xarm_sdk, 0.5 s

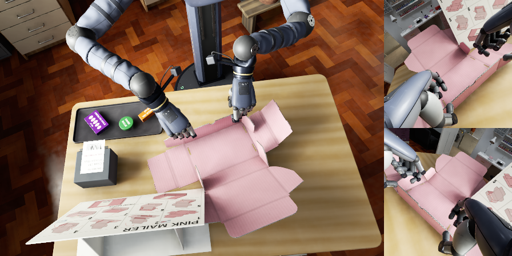R 566 -260 90, -7 19 -98, 94 34 0, 17, tips 17 25 106, 17 69 108, 6 43 75, -10 40 66, -22 39 59. L 558 -102 88, -3 -21 -98, -98 18 0, 17, tips 17 -24 106, 17 -69 108, 6 -44 74, -10 -40 66, -21 -39 60. Camera 1003 -280 943, -45 4 -89, 28 95 -10
right.set_servo_cartesian([565.6, -260.3, 89.5, -180.0, -11.9, 109.7])
right.set_gripper_position(147)
right.move_thumb(17.3, 24.5, 106.3)
right.move_index(17.1, 69.1, 107.8)
right.move_middle(6.4, 43.3, 74.5)
right.move_ring(-9.7, 40.0, 65.9)
right.move_little(-21.7, 38.7, 59.2)
left.set_servo_cartesian([557.9, -101.6, 88.2, -179.7, -12.1, -100.2])
left.set_gripper_position(151)
left.move_thumb(16.8, -24.4, 106.2)
left.move_index(17.0, -69.2, 107.5)
left.move_middle(6.3, -43.8, 74.5)
left.move_ring(-10.2, -40.1, 66.4)
left.move_little(-21.3, -39.0, 59.9)

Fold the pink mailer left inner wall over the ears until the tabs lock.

right.set_servo_cartesian([568.0, -259.9, 46.4, -179.8, -11.9, 109.7])
right.set_gripper_position(74)
right.move_thumb(17.3, 29.5, 106.3)
right.move_index(17.7, 63.2, 107.8)
right.move_middle(6.5, 43.3, 74.6)
right.move_ring(-9.7, 40.1, 65.5)
right.move_little(-21.6, 38.8, 58.7)
left.set_servo_cartesian([555.2, -101.8, 47.9, -179.8, -12.0, -100.2])
left.set_gripper_position(78)
left.move_thumb(17.8, -29.4, 106.2)
left.move_index(18.0, -62.5, 107.6)
left.move_middle(6.3, -44.1, 74.4)
left.move_ring(-10.2, -40.2, 66.5)
left.move_little(-20.9, -39.0, 60.1)
